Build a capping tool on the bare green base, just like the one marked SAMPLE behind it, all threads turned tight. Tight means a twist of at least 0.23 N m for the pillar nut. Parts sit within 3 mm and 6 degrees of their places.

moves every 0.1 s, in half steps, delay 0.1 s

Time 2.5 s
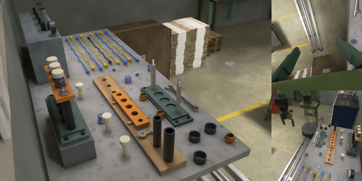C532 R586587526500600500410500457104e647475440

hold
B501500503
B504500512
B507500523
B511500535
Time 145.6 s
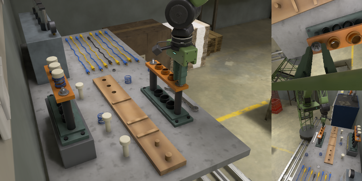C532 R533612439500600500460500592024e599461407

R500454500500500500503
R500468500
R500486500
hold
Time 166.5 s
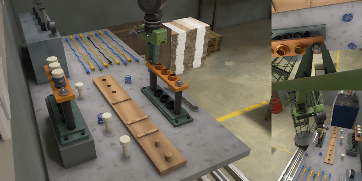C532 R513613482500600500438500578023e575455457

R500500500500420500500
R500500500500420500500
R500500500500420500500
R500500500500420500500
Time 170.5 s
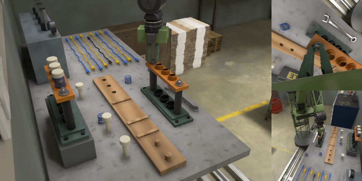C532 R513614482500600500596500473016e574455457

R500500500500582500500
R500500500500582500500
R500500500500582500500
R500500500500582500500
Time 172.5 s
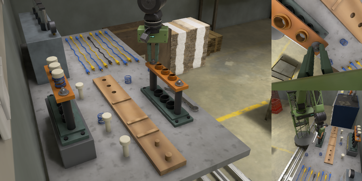C532 R513614482500600500402500517016e574456457

R499500499500582500500
R499500499500580500500
R499500499501580501500
R499500499501580501500
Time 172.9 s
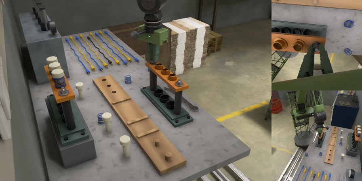C532 R513614482500600500435500576016e574456457

R499500499500582500500
R499500499499582501500
R499500499500580500500
R499498499500562500510
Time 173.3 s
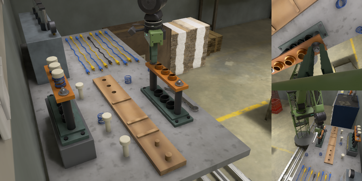C532 R513614482500600500490500599016e574456457

R499498499500530500507
R499500499
hold
R500500500500482500500
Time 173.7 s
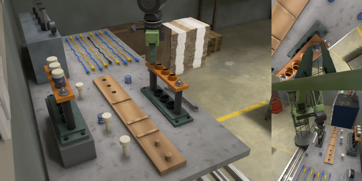C532 R513614481500600500511500599023e574456457

R501500501500450500500
R500500500500426500500
R500500500500420500500
R500500500499420501500
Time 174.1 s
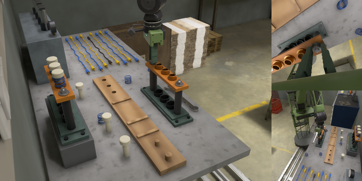C532 R513614481500600500471500596023e574456457

R500500500499420501500
R500500500500418500500
R500500500500418500500
R500500500500420500500
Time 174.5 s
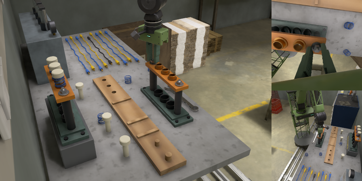C532 R513614481500600500422500562023e574455457

R500500500500420500500
R500500500500420500500
R499500501500420500500
R500500500500420500500
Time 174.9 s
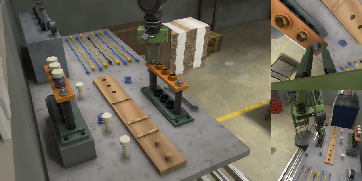C532 R513614482500600500400500507023e574456457

R500500500500420500500
R500500500500418500500
R500500500500418500500
R500500500500420500500
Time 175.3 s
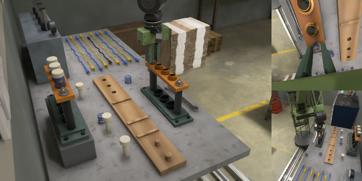C532 R513614482500600500414500448023e574456457

R500500500500420500500
R500500500500420500500
R500500500500420500500
R500500500500420500500
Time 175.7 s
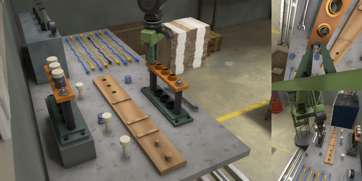C532 R513614482500600500459500409023e574456457

R500500500500420500500
R500500500500418500500
R500500500500418500500
R500500500500420500500
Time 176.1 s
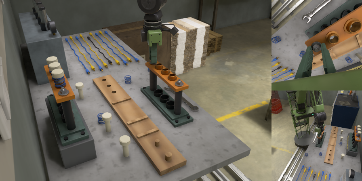C532 R513614482500600500519500402023e574456457

R500500500500420500500
R500500500500420500500
R500500500500420500500
R500500500500420500500
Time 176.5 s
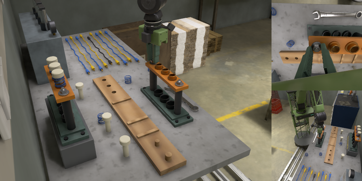C532 R513614482500600500565500424023e574456457

R500500500500418500500
R500500500500418500500
R500500500500420500500
R500500500500420500500
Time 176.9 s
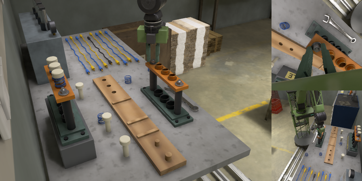C532 R513614482500600500599500483023e574456457

R500500500500420500500
R500500500500426500477
R500500500500454500500
R500502500500482500500
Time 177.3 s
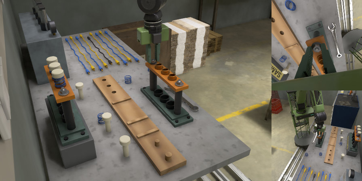C532 R513614482500600500593500537021e574456457

hold
hold
hold
hold
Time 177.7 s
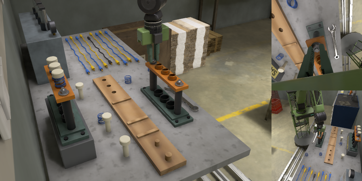C532 R513614482500600500591500541016e574456457

R497500500500536500500
R497500500500570500500
R497500500501582501500
R497500500501582501500
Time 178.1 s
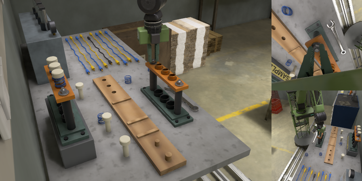C532 R513614482501600500599500510016e574456457

R499500499500582500500
R500500500500582500500
R500500500500584500500
R500500500500584500500
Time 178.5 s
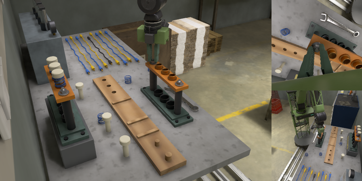C532 R513614482500600500588500452016e574456457

R500500500500582500500
R500500500500580500500
R500500500500580500500
R500500500500582500500
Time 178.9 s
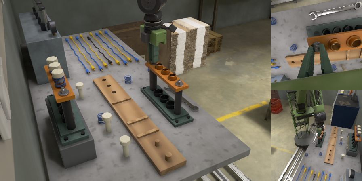C532 R513614482500600500544500410016e574456457

R500500500500582500500
R500500500500580500500
R500500500500580500500
R500500500500580500500
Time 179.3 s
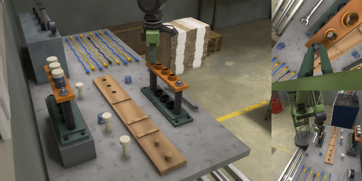C532 R513614482500600500492500400016e574456457

R500500500500580500500
R499500499500582500500
R499500499500582500500
R499500499500580500500
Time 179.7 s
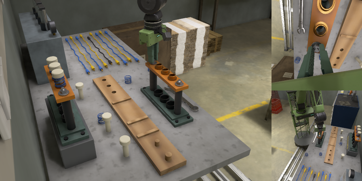C532 R513614482500600500431500428016e574456457

R499500499500580500500
R499500499500580500500
R499500499500580500500
R499500499500582500500
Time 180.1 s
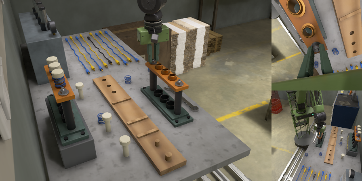C532 R513614482500600500402500480016e574456457

R499500499500582500500
R499500499500580500500
R499498499500580500500
R499498499500580500500
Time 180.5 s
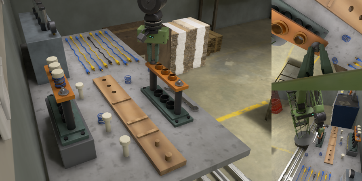C532 R513614482500600500405500533016e574456457

R499498499500580500500
R499498499500582500500
R499498499500582500500
R499498499500580500500
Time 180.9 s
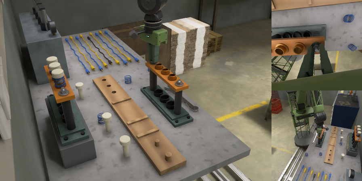C532 R513614482500600500448500585016e574456457

R499498499500580500500
R499498499500580500500
R499498499500562500510
R499498499500530500507
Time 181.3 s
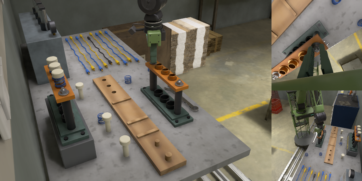C532 R513614482500600500503500600016e574456457

R499498499500508500500
hold
R500500500500482500500
R500500500500450500500
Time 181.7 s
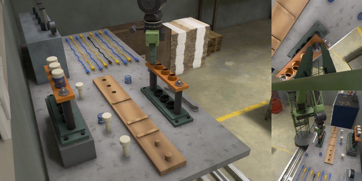C532 R513614481500600500510500600023e574456457

R500500500500426500500
R500500500500418500500
R500500500500418500500
R500500500500420500500
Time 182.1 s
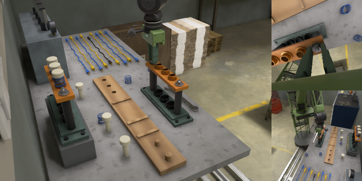C532 R513614481500600500457500590023e574456457

R500500500500420500500
R500500500500420500500
R500500500500420500500
R500500500500420500500
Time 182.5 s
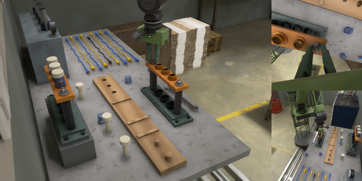C532 R513614481500600500414500550023e574456457

R500500500500420500500
R500500500500420500500
R500500500500418500500
R500500500500418500500
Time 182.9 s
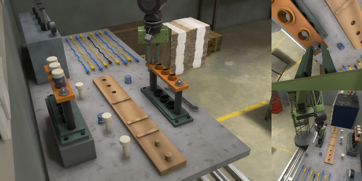C532 R513614481500600500400500492023e574456456

R500500500500420500500
R500500500500420500500
R500500500500420500500
R500500500500420500500
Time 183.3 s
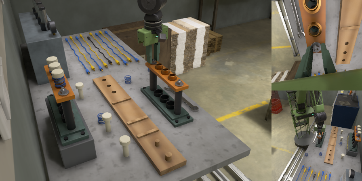C532 R513614481500600500423500436023e574456456

R501500501500420500500
R501500501500418500500
R500500500500418500500
R499500499500420500500
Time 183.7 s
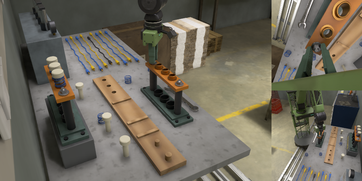C532 R513614482500600500473500404023e574455457

R500500500500420500500
R500500500500420500500
R500500500500420500500
R500500500501420499500
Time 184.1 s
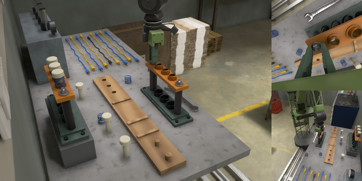C532 R513614482500600500532500405023e574455457

R500500500501418499500
R500500500500418500500
R500500500500420500500
R500500500500420500500
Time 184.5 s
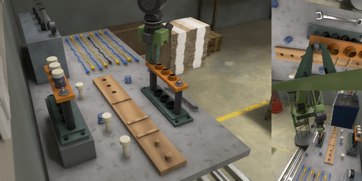C532 R513614482500600500581500441023e574456457

R500500500500420500500
R499500501500420500500
R500500500500420500500
R500500500500420500500
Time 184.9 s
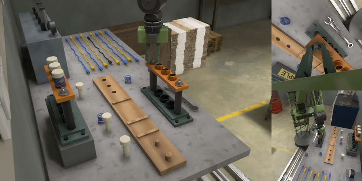C532 R513614482500600500600500497023e574456457

R500500500500424500477
R500502500500452500500
hold
hold
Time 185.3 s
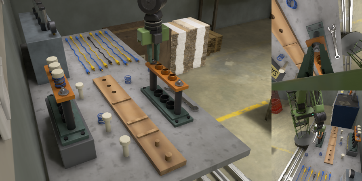C532 R513614482500600500592500540016e574456457

hold
R497502500500534500500
R497502500500568500500
R497502500500582500500
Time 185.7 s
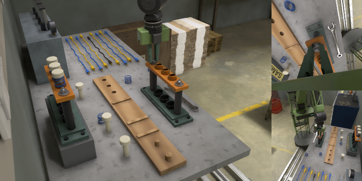C532 R513614482500600500597500525016e574456457

R497502500500582500500
R500502500500582500500
R500502500500582500500
R500502500500582500500
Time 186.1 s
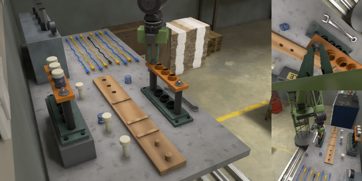C532 R513614482500600500594500465016e574456457

R500502500500582500500
R500502500500582500500
R500502500500582500500
R500502500500582500500
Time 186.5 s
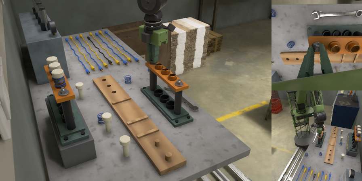C532 R513614482500600500557500418016e574456457

R500502500500582500500
R500502500500580500500
R500500500500580500500
R500500500500582500500
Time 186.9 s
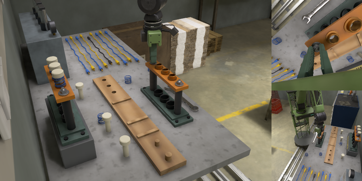C532 R513614482500600500500500400016e574456457

R500500500500582500500
R500500500500580500500
R499500499500580500500
R499500499500580500500
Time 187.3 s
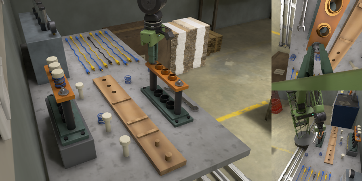C532 R513614482500600500443500418016e574456457

R499500499500580500500
R499500499500580500500
R499500499500582500500
R499500499500582500500
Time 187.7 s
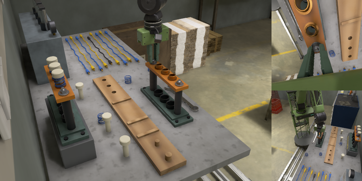C532 R513614482500600500406500465016e574456457

R499500499500580500500
R499500499500580500500
R499500499500580500500
R499500499500580500500
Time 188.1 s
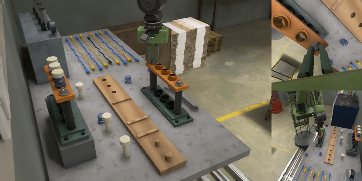C532 R513614482500600500402500518016e574456457

R499500499500580500500
R499500499500580500500
R499500499500582500500
R499500499500582500500
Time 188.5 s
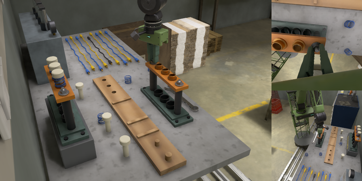C532 R513614482500600500435500576016e574456457

R499500499500580500500
R499500499500580500500
R499500499500580500500
R499500499501562501510
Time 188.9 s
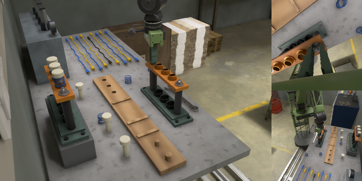C532 R513614482500600500482500598016e574456457

R499500499500530500507
R499500499500508500500
hold
R500500500500482500500
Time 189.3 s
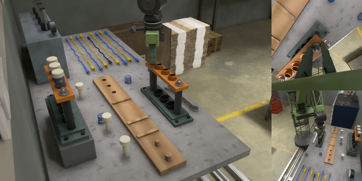C532 R513614482500600500511500599023e574456457

R500500500500450500500
R500500500500426500500
R500498500500418500500
R500500500500418500500
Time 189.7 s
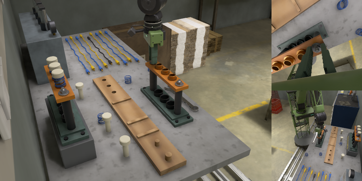C532 R513614481500600500471500596023e574456457

R500500500500420500500
R500500500500420500500
R500500500500420500500
R500500500500420500500
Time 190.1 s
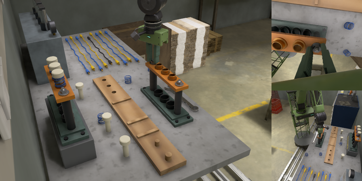C532 R513614481500600500427500568023e574456457

R500500500500420500500
R501500501500420500500
R500500500500418500500
R500500500500418500500
